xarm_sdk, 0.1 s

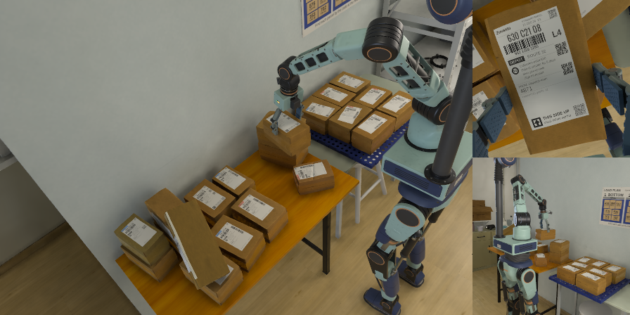R 485 222 1070, 17 -3 -99, -17 -98 0, 105. Base. Camera -333 1048 2027, 60 -41 -68, -67 -72 -16
arm.set_servo_cartesian([484.9, 221.6, 1070.3, -179.8, -9.8, -10.1])
arm.set_gripper_position(650)
base.move(0.0, 0.0, 0.0)

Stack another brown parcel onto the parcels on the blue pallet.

arm.set_servo_cartesian([507.2, 170.7, 1072.6, -179.8, -10.1, -19.1])
arm.set_gripper_position(617)
base.move(0.0, 0.2, 0.0)
